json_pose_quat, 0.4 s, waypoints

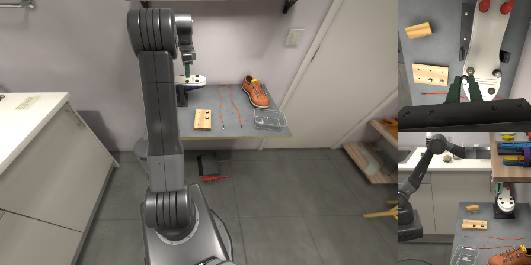R 640 -249 204, 0 0 -100, 98 -21 0, 15. Camera -95 -29 608, 61 -24 -75, -36 -93 0
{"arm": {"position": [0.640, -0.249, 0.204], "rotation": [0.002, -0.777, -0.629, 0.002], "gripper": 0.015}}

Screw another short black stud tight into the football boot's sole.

{"arm": {"position": [0.653, -0.251, 0.205], "rotation": [0.000, -0.760, -0.650, 0.000], "gripper": 0.000}}
